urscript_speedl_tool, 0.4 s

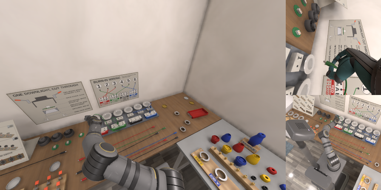R -405 594 527, -6 68 73, -94 -29 20, 2, tips 16 28 90, 16 47 91, 6 38 52. Base. Camera 756, 0 57 82, 100 0 0

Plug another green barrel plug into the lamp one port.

speedl(in_tool([0.020, 0.006, 0.077, -0.14, -0.30, -0.56]), a=5)
rq_move(255)
set_thumb([0.000, 0.000, 0.000])
set_index([0.001, 0.001, 0.000])
set_middle([0.000, 0.000, 0.000])
set_base([0.000, 0.000, 0.000])
